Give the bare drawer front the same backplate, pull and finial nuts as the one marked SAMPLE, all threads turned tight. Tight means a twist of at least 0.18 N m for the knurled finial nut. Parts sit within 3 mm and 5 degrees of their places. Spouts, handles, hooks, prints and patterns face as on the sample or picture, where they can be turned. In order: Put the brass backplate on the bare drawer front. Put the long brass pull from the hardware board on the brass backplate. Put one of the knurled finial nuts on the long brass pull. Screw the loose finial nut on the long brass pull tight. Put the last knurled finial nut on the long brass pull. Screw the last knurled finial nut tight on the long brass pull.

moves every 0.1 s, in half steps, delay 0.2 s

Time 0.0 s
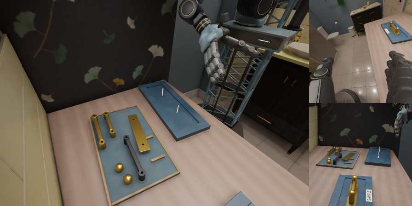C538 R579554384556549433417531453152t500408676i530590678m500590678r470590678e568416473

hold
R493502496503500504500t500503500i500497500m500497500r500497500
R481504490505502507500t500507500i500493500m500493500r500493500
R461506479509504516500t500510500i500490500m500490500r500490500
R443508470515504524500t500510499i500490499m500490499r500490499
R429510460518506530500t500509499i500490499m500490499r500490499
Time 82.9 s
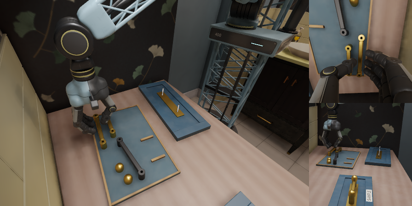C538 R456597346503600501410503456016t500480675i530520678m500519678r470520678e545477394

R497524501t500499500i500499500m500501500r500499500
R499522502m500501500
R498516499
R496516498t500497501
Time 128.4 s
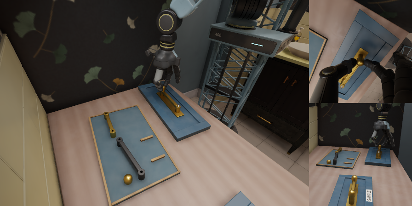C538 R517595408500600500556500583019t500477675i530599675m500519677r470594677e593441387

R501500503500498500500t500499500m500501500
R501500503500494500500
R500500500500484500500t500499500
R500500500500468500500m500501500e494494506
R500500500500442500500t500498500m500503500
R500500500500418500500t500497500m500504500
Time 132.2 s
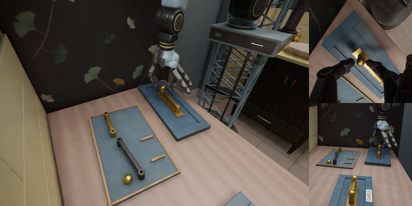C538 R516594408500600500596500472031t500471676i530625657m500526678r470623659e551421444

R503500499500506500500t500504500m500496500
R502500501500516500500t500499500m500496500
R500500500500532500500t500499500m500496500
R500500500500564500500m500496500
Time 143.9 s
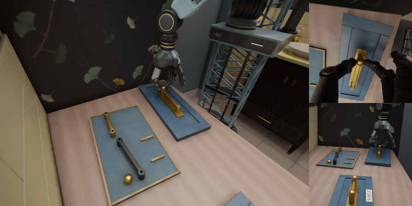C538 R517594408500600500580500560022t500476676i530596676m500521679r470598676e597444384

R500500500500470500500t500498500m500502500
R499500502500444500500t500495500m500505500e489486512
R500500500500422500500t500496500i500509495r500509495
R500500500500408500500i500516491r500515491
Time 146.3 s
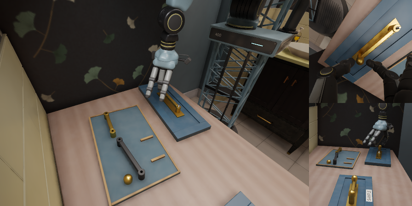C538 R517594408500600500484500401032t500471676i530625657m500526678r470625657e564420427

R500500500498390499500
R499500502500390500500e470498539
R499500502500390500500
R502500501500388500500
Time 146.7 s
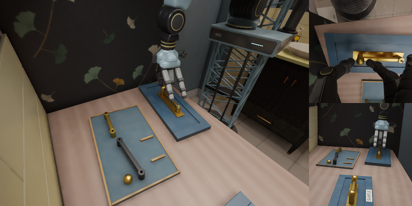C538 R517594408500600500559500419032t500471676i530625657m500526678r470625657e557420436

R499500502500388500500e471502541
R499500502500392500500
R500500500498422499500
R499500502498464499500
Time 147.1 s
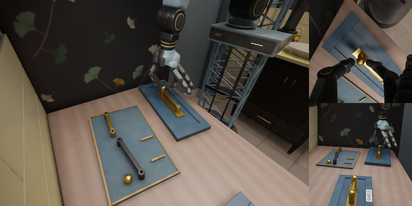C538 R517594408499600500599501485032t500471676i530625657m500526678r470625657e551420444

R500500500500492500500
hold
hold
R502500501t500503500m500498500
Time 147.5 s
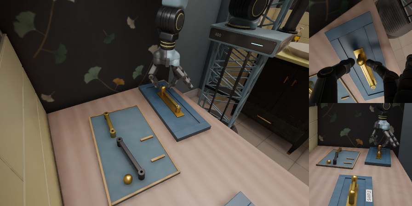C538 R517594408500600500600500502032t500471676i530625657m500526678r470625657e550420446

R503500499500502500500t500505500m500495500
R504500497500504500500t500505500
R501498498500506500500t500505500m500495500
R500500500500516500500t500502500m500495500
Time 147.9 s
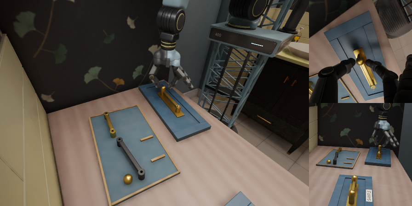C538 R517594408500600500600500500025t500475676i530625657m500523678r470625657e550420446

R501500498500532500500t500500499m500495500
R501502498500564500500t500501500m500499500e518498471
R500502500500596500500t500512496i500496503m500485494r500497502
R500502500500612500500t500523491i500493506m500470485r500494505
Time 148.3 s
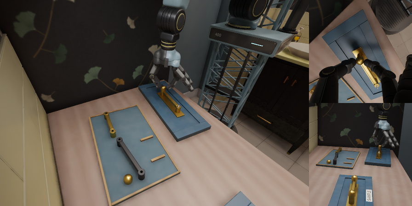C538 R517594408500600500599500484021t500475676i530625657m500519678r470625657e551420444

R500504500500616500500t500530486i500493506m500460477r500493506
R502504501500616500500t500526488i500492506m500465481r500492506e531504451
R503506499501616498500t500522491i500492506m500470485r500492506
R503506499501616498500t500518493i500492506m500475489r500492506
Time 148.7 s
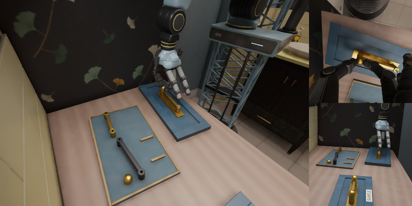C538 R517594407499600500550500413014t500479675i530617663m500517677r470617663e558420434

R503506499500616500500t500514495i500492505m500481492r500492505
R503508499500616500500t500510497i500495503m500486495
R503508499500608500500t500507498i500499500m500492497r500498501e532512453
R503508499501570498500t500504499i500504497m500496499r500504497
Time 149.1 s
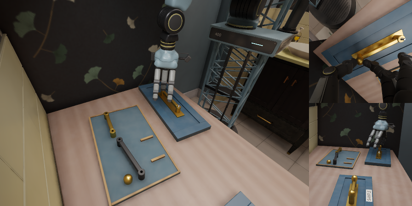C538 R517594407500600500471500404015t500478675i530607670m500517677r470607670e564421426

Ri500506496r500507496
Ri500507496m500494498r500507496
R504506497500498500500i500505497r500505497
Ri500503498r500502498
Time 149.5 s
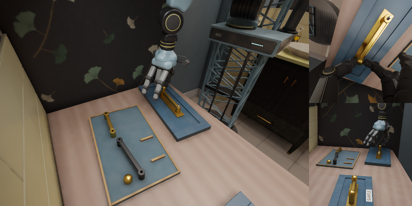C538 R517594408500600500442500418017t500478675i530613666m500519677r470614666e567422421

Rr500502498
R503506499500522500500
R503506499500566500500
R504506497500600500500
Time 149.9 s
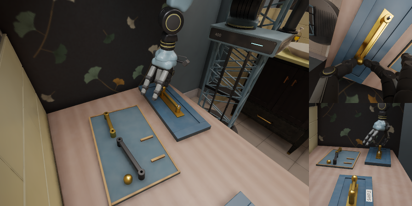C538 R517594408500600500438500422017t500478675i530616664m500519677r470616664e568422421

R504506497500614500500
R503506499500592500500e527518458
R503506499500548500500
hold
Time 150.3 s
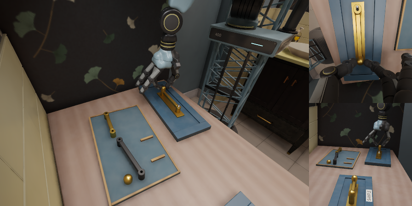C538 R517594408500600500402500480018t500478675i530616664m500519677r470617663e574424413

R501506498
hold
R501506498500506500500
R503506499500542500500
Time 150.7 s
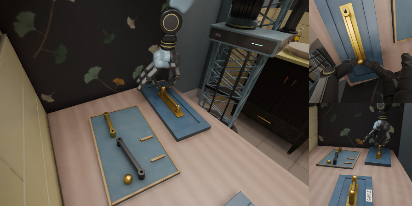C538 R517594407500600500401500486018t500478675i530616664m500519677r470617663e575425412

R502506501500582500500
R502508501500604500500e531526451
R503506504500606500500e533528450
R501506503500576500500
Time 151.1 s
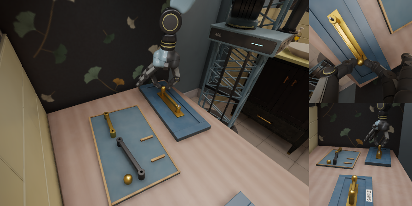C538 R517594407499600500405500533017t500479675i530616664m500519677r470617663e579427406

R502506501500536500500
hold
hold
R502506501501538498500
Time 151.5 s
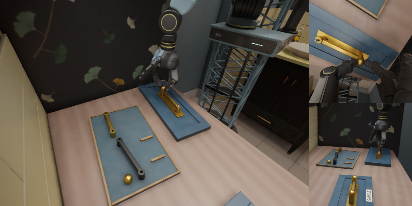C538 R517594407499600500422500563018t500478675i530616664m500519677r470617663e582429402

R502506501501578498500
R502506501500598500500e532532456
R505506503500598500500
R505504503500584500500
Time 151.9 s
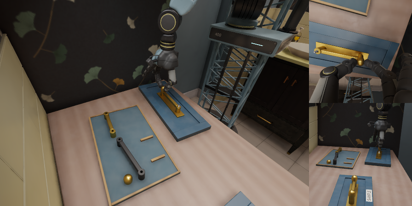C538 R517594407500600500455500590017t500479675i530616664m500520677r470617663e586433397

R505504503501548498500
R504504502501516498500
hold
hold
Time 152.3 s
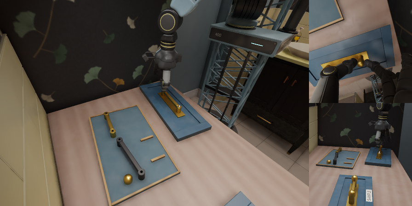C538 R517594408500600500493500600017t500479675i530616664m500520677r470617663e590436393

Rt500502500m500495499
Rt500501500m500499500
Rt500499500m500501500
R504504500
R508504502t500499500m500501500
R509502505t500498500
R507500504t500495500m500503500
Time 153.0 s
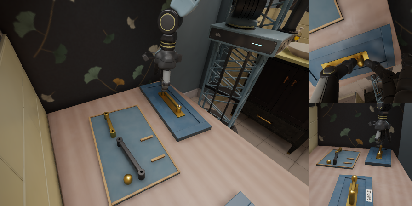C538 R517594407500600500493500600021t500478675i530616664m500522678r470617663e590436393

R504500502500500500500t500492500i500504497m500507500r500503497
Rt500492500i500506495m500506500r500505496
Rt500496500i500506495r500506495
Ri500505496r500505496
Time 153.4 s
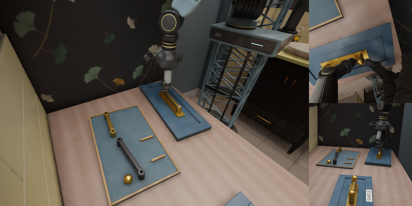C538 R518594408500600500493500600028t500473676i530617663m500525678r470617663e590435393

R500500500500506500500
R502500501500518500500
R502500501500522500500e508510489
R502500501500522500500i500501499
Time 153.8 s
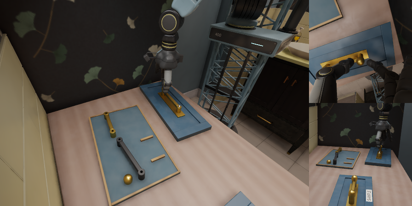C538 R518594408500600500496500600036t500469676i530624658m500529678r470624657e591436392

R500500500500514500500
hold
hold
R500500500500500500500
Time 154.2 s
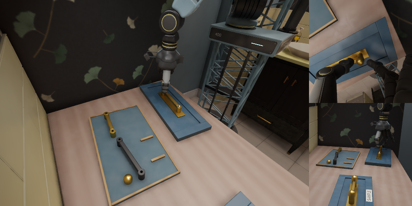C538 R519595408500600500508500600036t500469676i530623658m500529678r470624657e592437391

hold
Rt500501500m500499500
R499502502t500505500m500495500
R497506501
R497504501500502500500t500505500m500495500
R498502499t500504500m500495500
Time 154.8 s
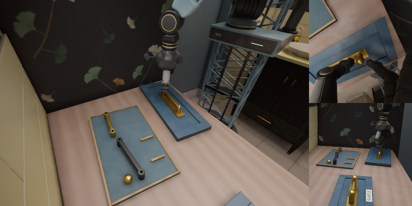C538 R519595408500600500509500600029t500472676i530623658m500525678r470624657e591437391

Rt500504500m500495500
Rt500499500m500495500
Rt500505498i500501499m500493497
Rt500516494i500498502m500477490r500495505
Rt500526489i500494505m500463481r500493506
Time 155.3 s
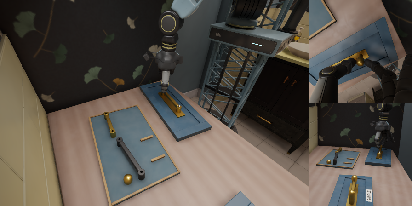C538 R518595408500600500510500600023t500474676i530623658m500521678r470624657e591438391

Rt500528487i500491507m500460478r500493506
R500500500500502500500t500528487i500491507m500459477r500490507
Ri500494504m500460478r500494504
R500502500500506500500i500498502r500496503
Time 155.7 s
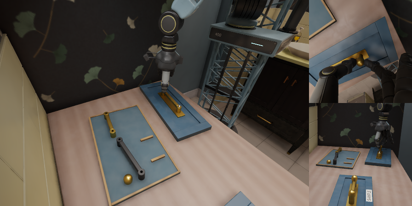C538 R518596408500600500510500600019t500477675i530611668m500519677r470613667e591438390

R499504502500510500500
R501504503500520500500
R501506503500532500500t500527488i500499501r500501499
R502506501500544500500i500496502
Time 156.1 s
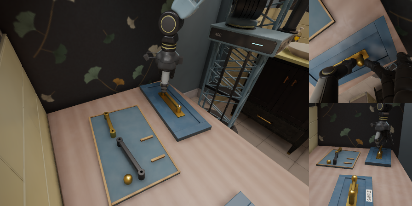C538 R518596408500600500516500599019t500477675i530608670m500519677r470608670e592439390

R502504501500552500500e515520481
R501504503500556500500i500498501r500497502
R501504503500552500500i500496502r500496502
R498504504500536500500
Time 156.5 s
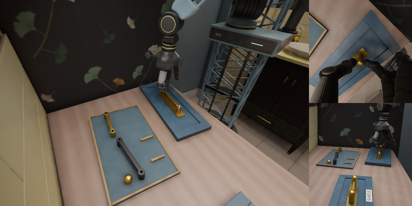C538 R519596408500600500547500588018t500478675i530604672m500519677r470607671e594442387

hold
Ri500496502r500496502
hold
Ri500497501r500495502
